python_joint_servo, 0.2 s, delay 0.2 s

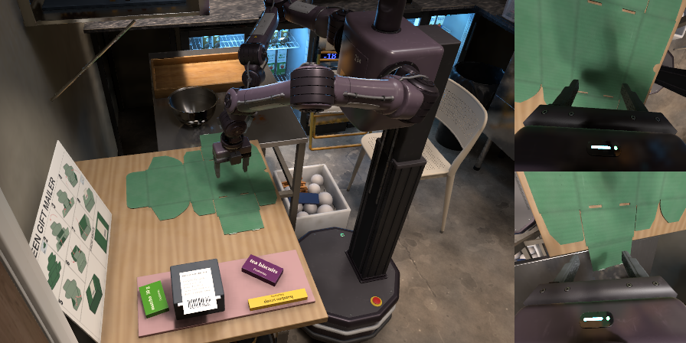R joints 89 64 -105 124 -65 -27 55, 443 -234 71, 34 1 -94, 94 1 34, 80. L joints 108 10 -128 90 -46 19 89, 496 4 72, 0 -16 -99, -99 -11 2, 80. Torso joints 777. Base. Camera 679 1021 955, -19 -73 -65, -97 23 3
right.servo_j([1.549, 1.117, -1.834, 2.164, -1.134, -0.463, 0.952])
right.gripper.move(0.080)
left.servo_j([1.889, 0.183, -2.235, 1.577, -0.797, 0.330, 1.548])
left.gripper.move(0.080)
torso.move(0.777)
base.move(0.000, 0.000, 0.000)

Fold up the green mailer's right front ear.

right.servo_j([1.546, 1.087, -1.834, 2.124, -1.161, -0.411, 0.958])
left.servo_j([1.728, 0.181, -2.212, 1.496, -0.809, 0.227, 1.377])
